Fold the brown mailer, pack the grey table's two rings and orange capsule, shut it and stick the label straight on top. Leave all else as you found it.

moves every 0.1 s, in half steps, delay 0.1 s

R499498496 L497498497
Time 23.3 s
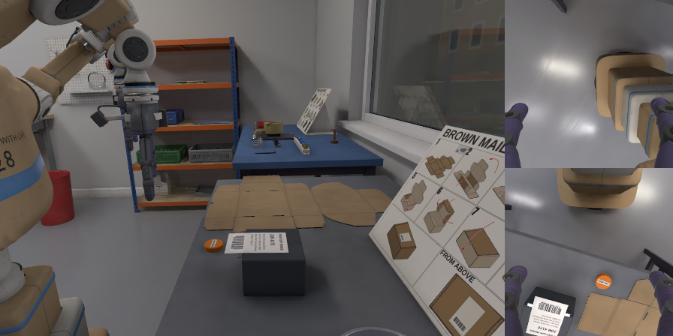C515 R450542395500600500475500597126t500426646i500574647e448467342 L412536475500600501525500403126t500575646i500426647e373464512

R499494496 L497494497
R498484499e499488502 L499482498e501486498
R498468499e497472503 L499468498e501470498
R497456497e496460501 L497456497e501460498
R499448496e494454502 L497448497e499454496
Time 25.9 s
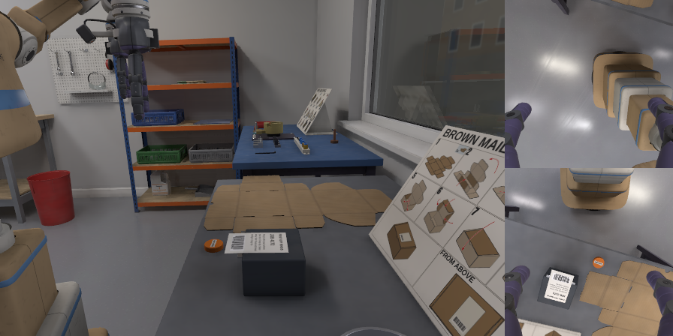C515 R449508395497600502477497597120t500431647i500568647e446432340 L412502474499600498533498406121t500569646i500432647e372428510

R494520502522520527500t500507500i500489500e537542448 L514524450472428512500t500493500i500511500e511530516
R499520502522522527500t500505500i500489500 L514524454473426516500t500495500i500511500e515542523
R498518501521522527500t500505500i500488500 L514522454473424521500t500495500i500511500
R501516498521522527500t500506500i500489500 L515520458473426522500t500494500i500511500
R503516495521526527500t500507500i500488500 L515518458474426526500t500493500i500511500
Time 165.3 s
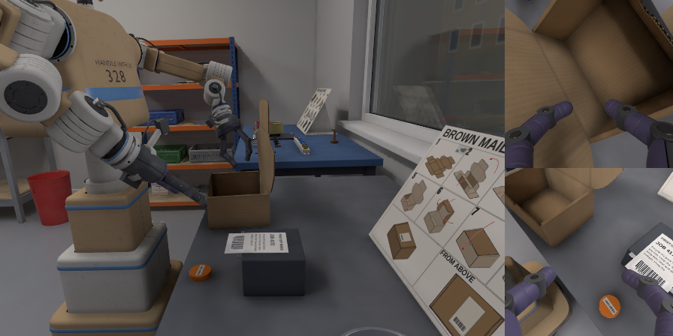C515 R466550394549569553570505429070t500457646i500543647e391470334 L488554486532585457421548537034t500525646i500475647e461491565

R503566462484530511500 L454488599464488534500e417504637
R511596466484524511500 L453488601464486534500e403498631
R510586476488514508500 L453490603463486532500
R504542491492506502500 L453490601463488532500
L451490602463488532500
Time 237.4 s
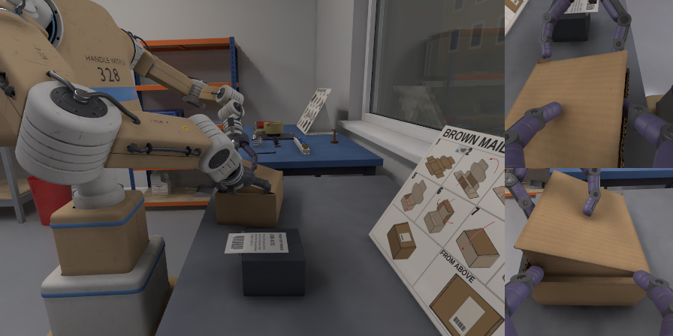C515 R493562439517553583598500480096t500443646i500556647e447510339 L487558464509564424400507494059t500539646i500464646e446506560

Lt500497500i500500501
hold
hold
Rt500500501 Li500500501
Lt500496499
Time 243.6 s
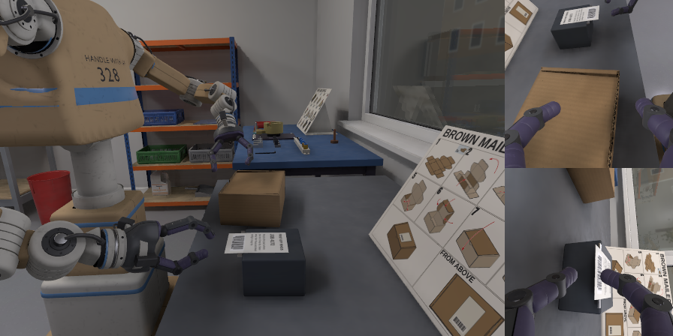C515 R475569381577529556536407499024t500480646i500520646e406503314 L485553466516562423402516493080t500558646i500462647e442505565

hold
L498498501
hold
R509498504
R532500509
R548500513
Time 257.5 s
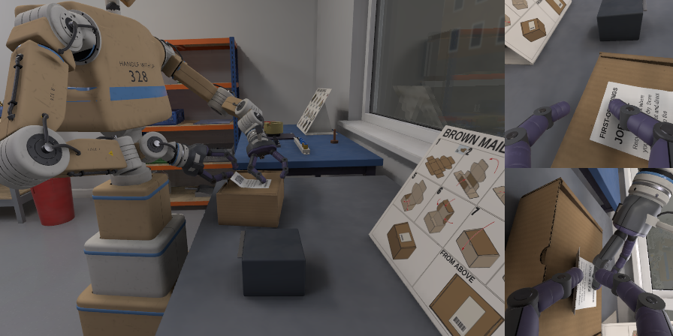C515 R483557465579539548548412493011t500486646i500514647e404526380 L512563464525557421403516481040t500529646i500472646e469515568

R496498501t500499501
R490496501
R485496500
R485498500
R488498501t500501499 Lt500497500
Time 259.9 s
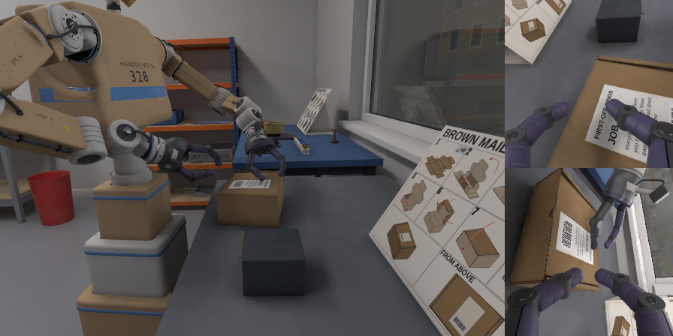C515 R473549440574542553555417489011t500486646i500514647e396501360 L509561464524558422403513479038t500527646i500472646e469515569

R490486401510494514500 L443506498494498521500e488514508
R494490437 L463514501496498514500
R496496478 L482520503
L479502506
R499498502500500500500 L465488508
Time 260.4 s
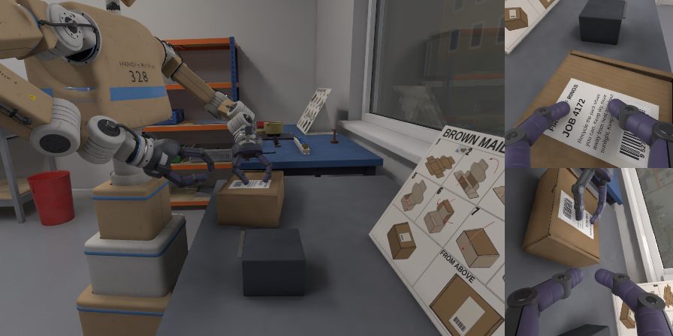C515 R472547423569544557561422486011t500486646i500514647e392479353 L500564463519557420403500477040t500528646i500472646e466519571

L474496505
L487512504
L478502504
L467486508
L473496506
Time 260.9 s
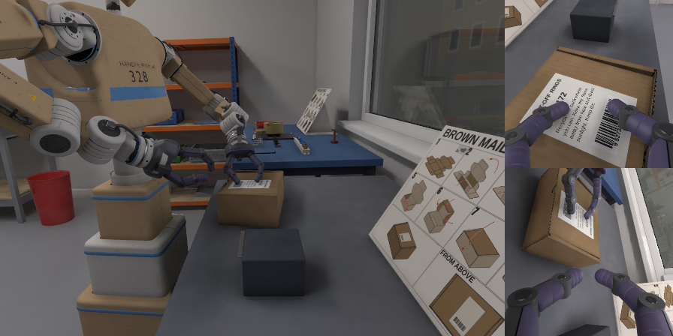C515 R472547423569544558561422486011t500486646i500514647e392479353 L493564465518557420403500478040t500528646i500472646e463521574

L488514503
R499498502 L499502502
L497482505
L500458515
L501442533499500498500e518474532
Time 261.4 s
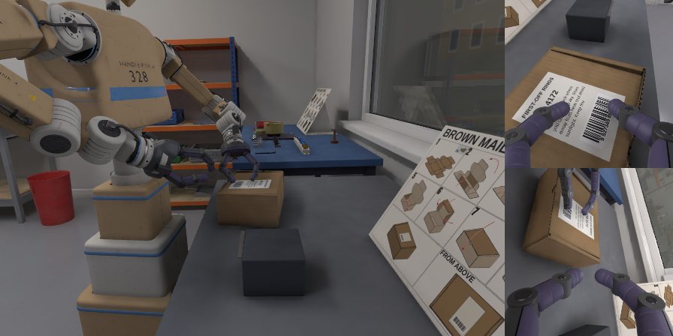C515 R472547423569544558561422486011t500486646i500514647e392480353 L490562465518557420403500478040t500528646i500472646e462522576

L503452560498500494500e509472558
L503470582500500494500
L502480591500502494500
L502482591498502492500
L505482594498502492500
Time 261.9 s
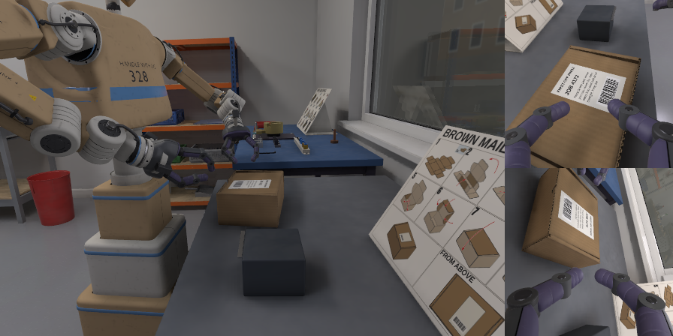C515 R472547423569544558561422486011t500486646i500514647e392480353 L492553484521556420403505478040t500528646i500472646e462516592

L504480593500502492500
L504480591500500492500
L504482593500500492500
L504482593498502492500
L504482584498502494500
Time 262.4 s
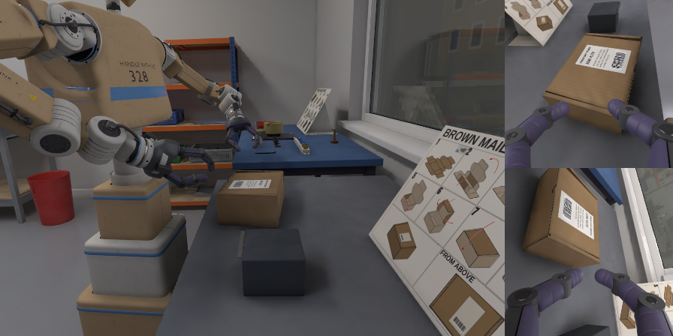C515 R472547423569544558561422486011t500486646i500514647e392480353 L493548509525554420403513478040t500528646i500472646e452507613

L501488554499500496500
L499496519
hold
hold
hold
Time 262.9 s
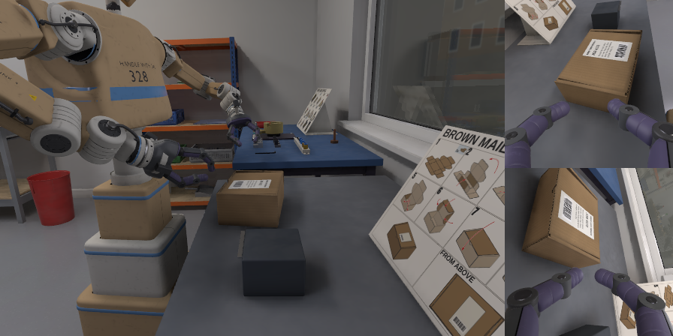C515 R472547423569544557561422486011t500486646i500514647e392480353 L494547518526553419403515478040t500528646i500472646e446501621

hold
hold
hold
hold
hold
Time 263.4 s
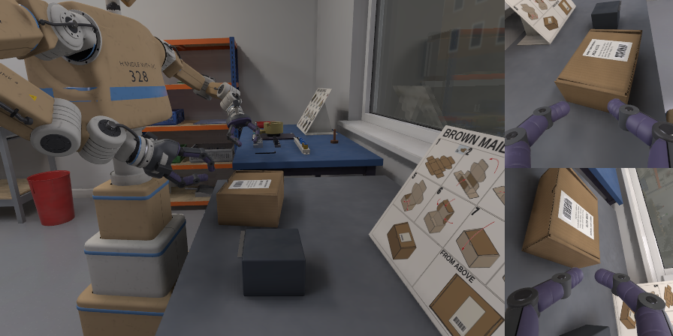C515 R472547423569544557561422486011t500486646i500514647e392480353 L494547518526553419403515478040t500528646i500472646e446501621

hold
hold
hold
hold
hold
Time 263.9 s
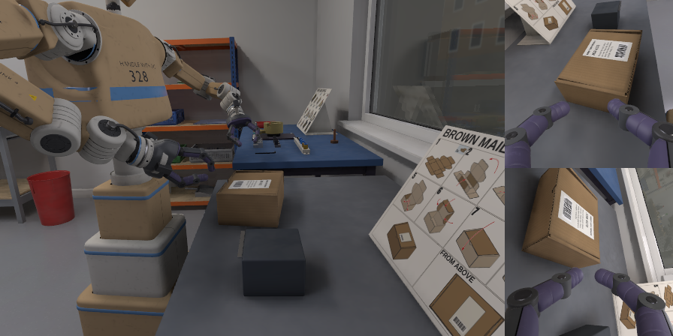C515 R472547423569544557561422486011t500486646i500514647e392480353 L494547518526553419403515478040t500528646i500472646e446501621

done
